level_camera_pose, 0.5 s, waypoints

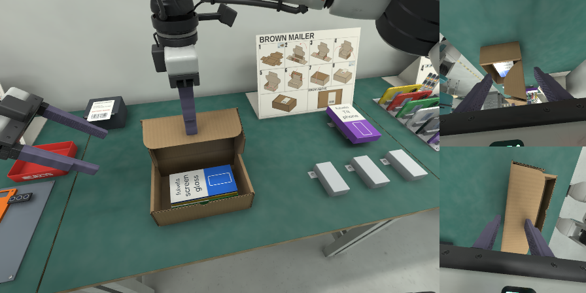R -67 287 342, 0 100 -1, 20 -1 -98, 55. L -274 329 289, 69 71 15, -20 0 98, 96. Base. Camera 518, 0 74 67, 100 0 0
R483572335500600499520499402055 L431582322569571515480500598096 B500500500

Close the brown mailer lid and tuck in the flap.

R486576330500600500520500402051 L432582322569571515480499598096
